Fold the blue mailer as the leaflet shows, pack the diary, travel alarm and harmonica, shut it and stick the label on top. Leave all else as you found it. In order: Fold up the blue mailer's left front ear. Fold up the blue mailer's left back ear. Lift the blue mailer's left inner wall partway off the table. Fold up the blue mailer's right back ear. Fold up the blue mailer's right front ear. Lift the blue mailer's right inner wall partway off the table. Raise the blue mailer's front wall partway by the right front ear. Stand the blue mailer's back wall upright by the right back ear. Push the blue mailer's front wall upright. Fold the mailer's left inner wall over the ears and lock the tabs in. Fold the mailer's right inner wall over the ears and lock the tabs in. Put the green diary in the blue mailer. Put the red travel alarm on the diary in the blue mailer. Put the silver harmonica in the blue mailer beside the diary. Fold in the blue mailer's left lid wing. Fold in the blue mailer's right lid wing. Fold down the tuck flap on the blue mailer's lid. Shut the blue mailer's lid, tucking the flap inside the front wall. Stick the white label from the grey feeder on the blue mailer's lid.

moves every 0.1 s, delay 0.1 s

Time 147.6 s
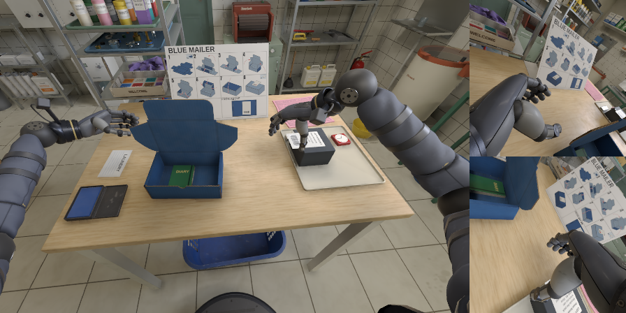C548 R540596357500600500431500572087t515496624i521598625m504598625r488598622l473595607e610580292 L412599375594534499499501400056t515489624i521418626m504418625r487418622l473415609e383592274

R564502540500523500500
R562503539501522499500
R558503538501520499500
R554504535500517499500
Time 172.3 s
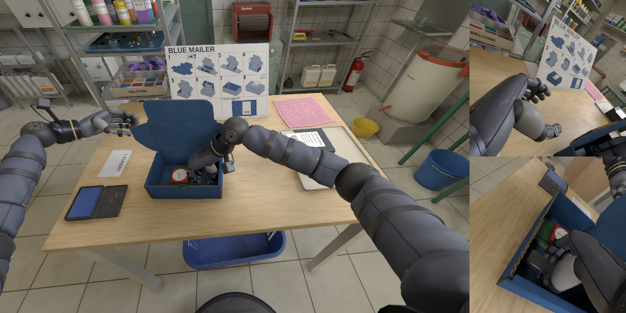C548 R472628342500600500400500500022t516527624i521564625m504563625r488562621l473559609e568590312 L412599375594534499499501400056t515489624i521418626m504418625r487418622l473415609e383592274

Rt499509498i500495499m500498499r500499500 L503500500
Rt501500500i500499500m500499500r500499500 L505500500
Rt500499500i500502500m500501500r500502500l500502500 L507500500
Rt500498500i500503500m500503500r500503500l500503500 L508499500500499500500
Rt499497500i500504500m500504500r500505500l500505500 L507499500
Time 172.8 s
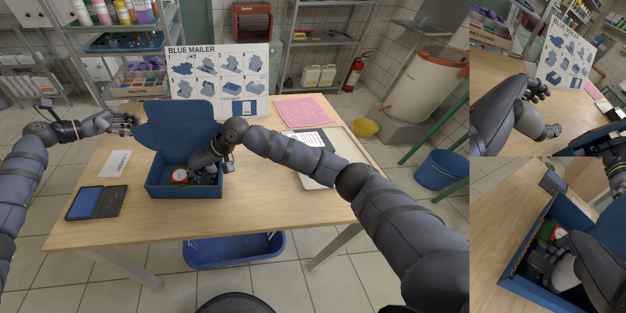C548 R472628342500600500400500500025t516525624i521565625m504564626r488563622l473560609e568590312 L414599375594534499499500400056t515489624i521418626m504418625r487418622l473415609e383592273

Rt499493500i500508500m500510500r500510500l500509500 L505500499
R500502499502500500500i500508500m500511500r500511500l499514500 L503500500
R500505499505500500500m500511500l500513500 L501500500
R500506499506500500500i500504500m500508500l500509500
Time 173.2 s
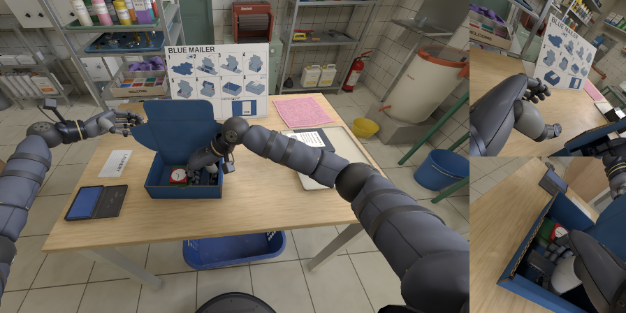C548 R472628342500600501400500500038t515519624i521572625m504572625r488573622l473570609e568590312 L416599375594534500500501400056t515489624i521418626m504418625r487418622l473415609e383593273

R501508499505500500500i500505500
R501509499503500500500i500506501
hold
Ri500506501m501500500
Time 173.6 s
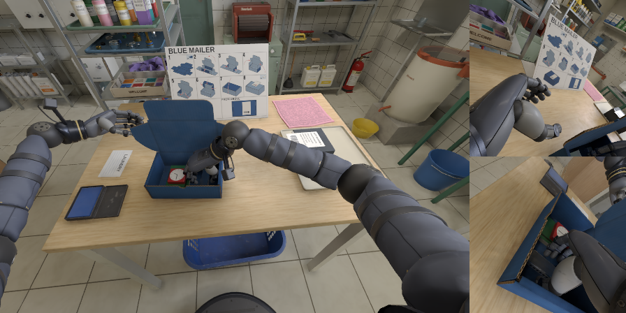C548 R472628342500600509400500500043t515518624i521573625m504579625r488576622l473578609e569590312 L416599375594534500500501400056t515489624i521418626m504418625r487418622l473415609e383593273

Ri501507501
Rt500498500m501499500
Ri501508501m500498499
L499501502
Ri501509501m499498500
Ri501510501
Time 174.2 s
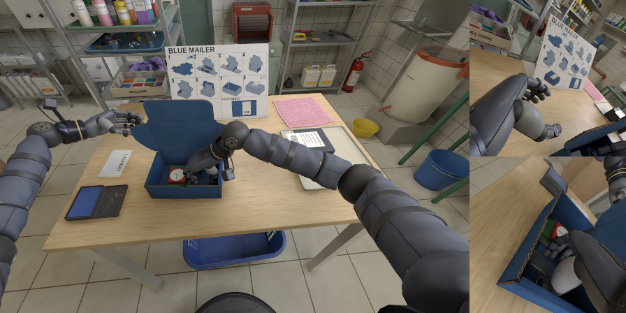C548 R472628342500600509400500500042t515518624i521573625m504577624r488576622l473578609e569590311 L416599375594534500500501400056t515489624i521418626m504418625r487418622l473415609e383593273

L500501501
Ri501511501m500499500
hold
Ri500511501 L504501500
Rt500498501i500512501 L513501496
L516501489
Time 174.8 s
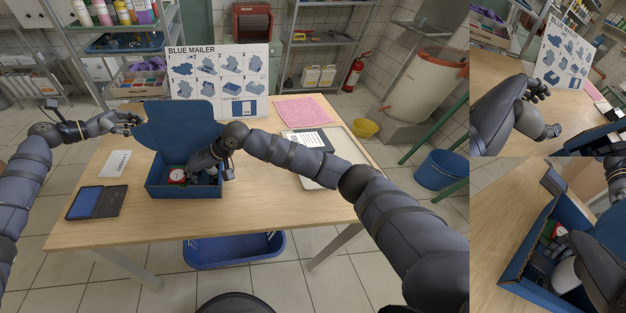C548 R472628342499600509400500500042t515518624i521574625m504576625r488576622l473578609e569590311 L417599375594534500500501400056t515489624i521418626m504418625r487418622l473415609e383594273

L510500483
L505501479
L505501477
Ri501505501 L507501477
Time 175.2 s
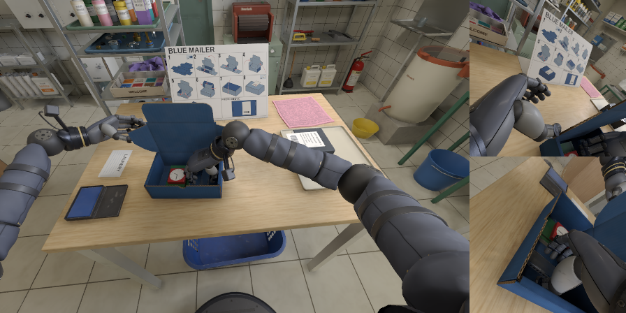C548 R472628342499600509400499500044t515518625i521579626m504576625r488576622l473578609e569590311 L422599367594535500500501400055t514488624i521418626m504418625r487418622l473415609e380596265

L510500479
Ri501504501 L514499482t502503501
Ri501503500 L519498485t502505501
Ri500503500 L517498491e495498492
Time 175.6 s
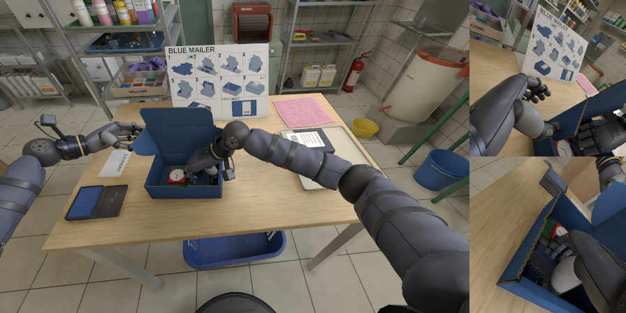C548 R472628342499600509400499500044t515518625i521579626m504576625r488576622l473578609e569590311 L427599358594535500500501400053t513485624i521418626m504418625r487418622l473415609e376597256

Rt499498500i500502500e501500500 L509500496t503506500
R501509500 L502500500
Ri501501500 Lt502504500
Ri501501500
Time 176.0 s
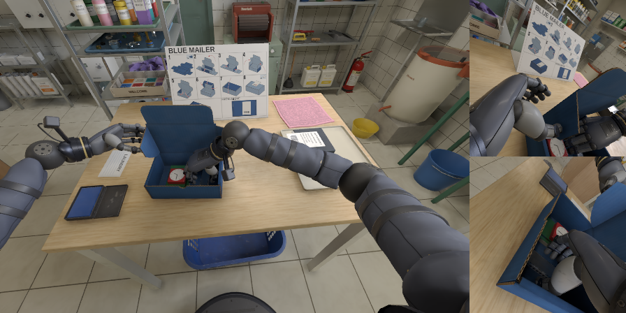C548 R472628342499600509400499500045t515517625i521579626m504576625r488576622l473578609e570590312 L430598356594534500500501400057t516490624i521418626m504418625r487418622l473415609e375596254

Ri501500500
L503500501t500496500i500504500m500505500r500505500l500505500
Rt500500499 L508499501t499495500
Rt500506499i500497500m500499500 L512498501i500505500m500505500r500505500
Rt501510499i500495500m500498500 L514498501t499495500i500505500m500505500r500506500l500504500
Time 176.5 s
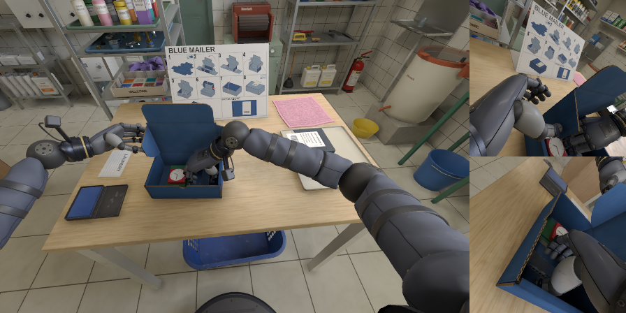C548 R472628342499600509400499500045t515517624i521578625m504576625r488576622l473578609e570590312 L431598356594534500500501400052t516488625i521420626m504421625r487421622l473419609e375596254

Rt501512499i500494500 L514497502i500506500m500505500r500506500l500505500
Rm500498500 L512497504t501495500i500506500m500505500r500506500
Rt500503500m500499500 L510497506t501495500i500506500m500505500r500506500l500505500
Rt500498500 L510497506t501495500i500506500m500505500r500506500l500505500
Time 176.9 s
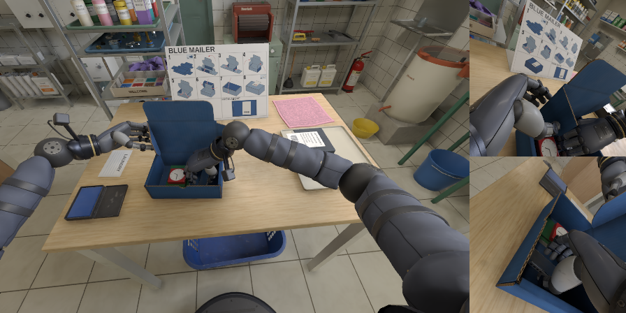C548 R472628342498600509400498500034t516526623i521577625m504574625r488576622l473578609e570590312 L437596357594534500500501400042t514484625i521427626m504427625r487428622l472424609e376596255

Rt500495501i500497500m500501500 L510498505t501495500i500506500m500505500r500506500l500505500
Rt500494501 L509499504t502495500i500506500m500505500r500506500l500505500
Ri500498500m500502500 L508500504t502500500i500507500m500505500r500506500l500505500
Rt500494501 L507500503i500502500m500505500r500506500l500505500
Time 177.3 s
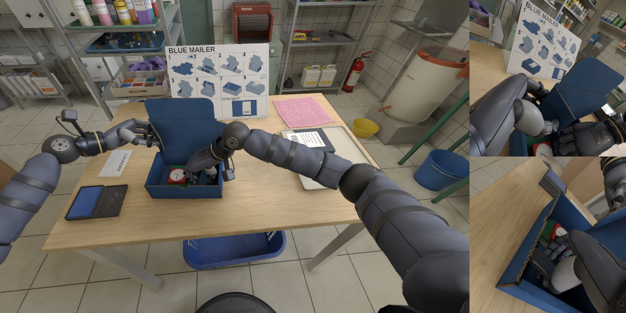C548 R472628342498600509400498500034t515526624i521576625m504574625r488576622l473578609e570590312 L440595358594534500500501400031t513479625i521434626m504433625r487435622l472430609e377597258

L507500503m500505500r500501499l500505500
L506501503m500505500l500505500
L506501503m500506500l500505500
L505501503t502491499i500505499m500502499r500501500l500506500
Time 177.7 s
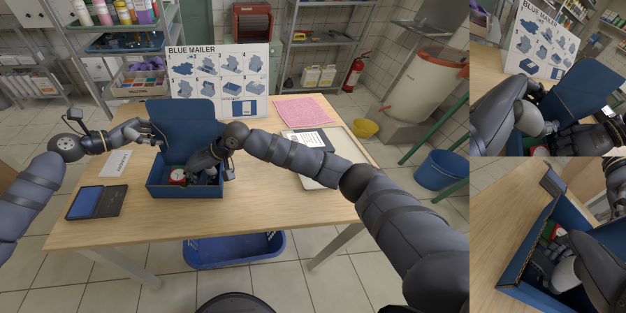C548 R472628342498600509400498500035t516525624i521575625m504574625r488576622l473578609e570590312 L443595359594534500500501400028t514481624i521436626m504439626r487439621l472437609e378597259

Rt499494501 L504501502t502489499i500506499r501500500
Lt502488498i500507498m500501499l500504500
Lt501490499i500506499m500504499r500501500
Lt500492498i500506498m500505498r499500500l500502500
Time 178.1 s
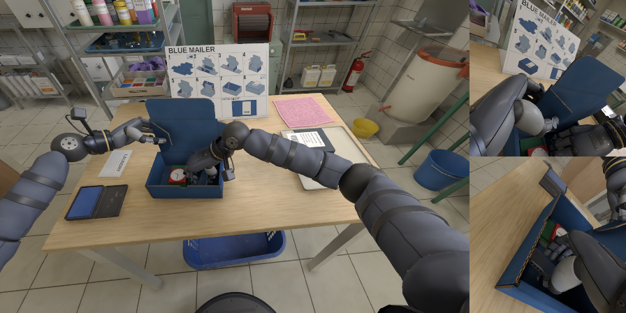C548 R472628342498600509400498500035t515525624i521575625m504574625r488576622l473578609e570590312 L444595360594534500500501400018t515474624i521440625m504441625r488438621l472443609e379597260

Ri501500500 Lt500492498i500506498m500506498l501502500
Lt500491498i500507498m500506498r500501500l501503500
Lt500491498
Lt500491498i499506499m500504499
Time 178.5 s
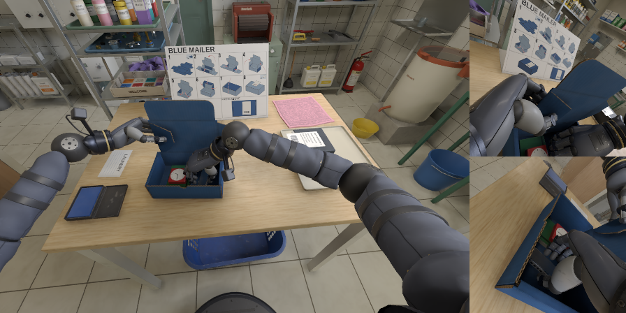C548 R472628342499600509400499500035t516525624i521575625m504575625r488576622l473578609e570590312 L444596360594534500500501400008t515469623i521445624m504445624r487439621l472445610e378597260

Lt500491498i499506499m500505499r500501500l500502500
Lt500489497i499507498m501506499r500501500l500503500
Lt500495499i500503499m500503499l500501500
Rt499493500i500501500m500502500r500501500 Lt500500499i500499500m500499500r500499500l500499500
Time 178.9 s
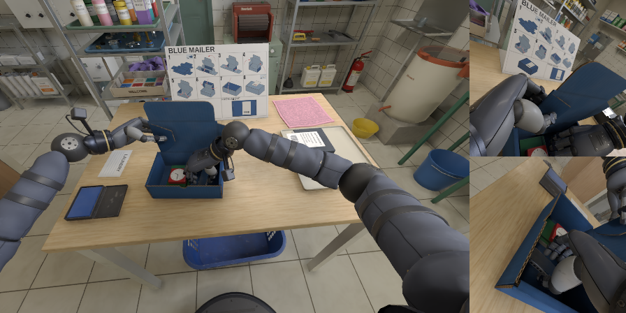C548 R472628342499600509400499500036t516524624i521575625m504575625r488576622l473578609e570590312 L444595360594534500500501400004t514467623i521448624m504448625r488440621l472447610e378597260

Rl500501500 Lt500501499i501497499m500497499r500498500l500498500
Rt499492501i500502501m500503501r500501500 Lt500503500i500496500m500496500r500496500l500497500
Rt500493501i500502501r500501500 Lt500503500i500496500m500496500r500495500l500495500
Rt500493501m500503501 Lt500508501i500488501m500488501r500492500l500489500
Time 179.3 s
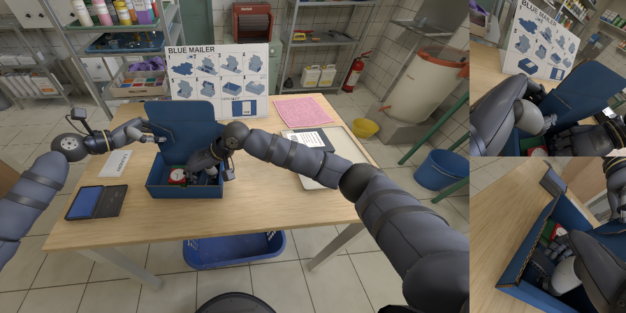C548 R472628342499600509400499500040t515521624i521576625m504576625r488577622l473579610e570590312 L444595360594534500500501400011t514470623i521444624m504444624r488438621l472444610e378597260

Rt500493501 Lt501518501i500482500m500487500r500489500l500477499
Rt500492501 Lt501519500i500482500m500486500r500489500l500482500
Ri501503500m500502500 Lt502517499i500489500m500489500r500492500l500488499
Rt501492501 Li500496501l500496499
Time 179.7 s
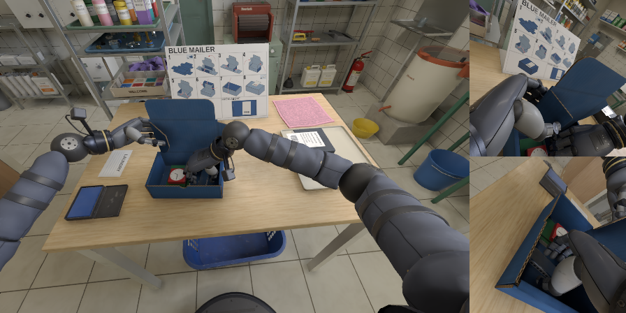C548 R472628342499600509400499500042t515519624i521576625m504577625r488578622l473579610e570590312 L444595360594534500500501400046t515488624i521425625m504429625r487425621l472423610e378597260

Rt501492501i501504500 Lt501505500
Rt501491500 Lt500501501l500499500
Lt500498501
Rt501491500 Lt500496501
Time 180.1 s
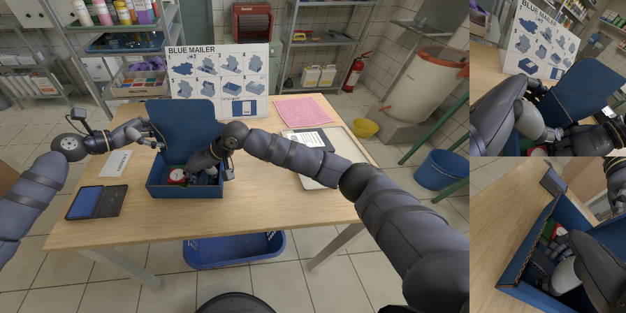C548 R472628342499600509400499500045t515517624i521577625m504578625r488578622l473579610e570590312 L444595360594534500500501400057t515495624i521423626m504424625r487423621l472421609e378597260

Lt500495501
Rt500497501i500502501 Lt500494501
Rt500505500i500498500m500499500 Lt500494500
Rt501510500i500496500m500497500 Lt500494500
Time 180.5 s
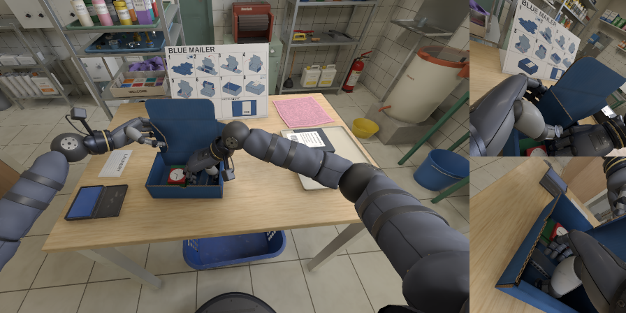C548 R472628342499600509400499500048t515514624i521577625m504578625r488578622l473579610e570590312 L444595360594534500500501400052t516491625i521423626m504424625r487423621l472421609e378597260

Rt501511499i500495500 Lt499495500
Rt501510499 Lt499495500
Rt501507499i500496500
Rt500501500i500498500m500501500 Lt499497499
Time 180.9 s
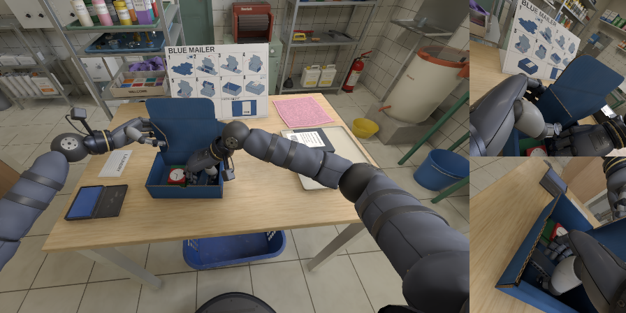C548 R472628342499600509400499500038t515523624i521576625m504575625r488578622l473579610e570590312 L444595360594534500500501400048t515487625i521423626m504424625r487423621l472421609e378597260

Rt500497501i500499500 L499501500
Rt500496501 L498501499t500498499
Ri500499500m500501500 L496500498t500499500
Rt500495501i500499500 L495500498
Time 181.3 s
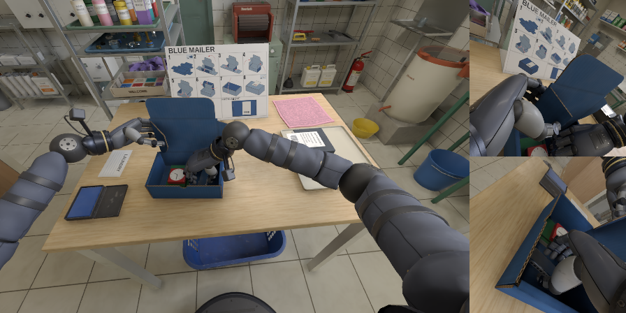C548 R472628342498600509400499500037t515524624i521576625m504576625r488578622l473579610e570590312 L443596359594534500500501400047t515485624i521423626m504424625r487423621l472421609e378597259

Ri500501500 L494500498
Rt500494500 L493500497t501500500
L490501497
L487502497
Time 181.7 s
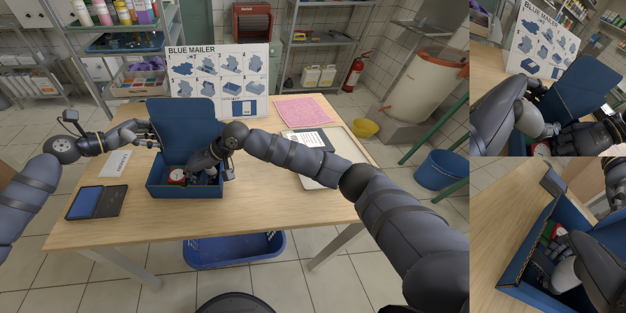C548 R472628342499600509400499500039t515523624i521576625m504577625r488578622l473579610e570590312 L440595358594534500500501400047t515486624i521423626m504424625r487423621l472421609e377597258

L484503499t500501500
Rt500496501 L480504501
L474502507
L468501514t500499500
